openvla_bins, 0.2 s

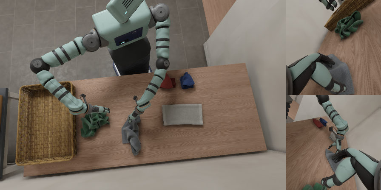R -264 101 1038, 8 20 98, 99 12 -11, 57, tips 13 5 104, 18 74 105, 3 74 105. L -69 158 1138, -2 23 97, 65 -74 19, 62, tips 13 -2 105, 18 -76 105, 4 -77 105. Base. Camera 1186, -1 -20 -98

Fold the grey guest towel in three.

128 128 128 128 128 128 182 128 128 128 128 128 128 128 128 128 128 130 136 128 128 128 195 128 128 128 128 128 128 128 128 128 128 128 128
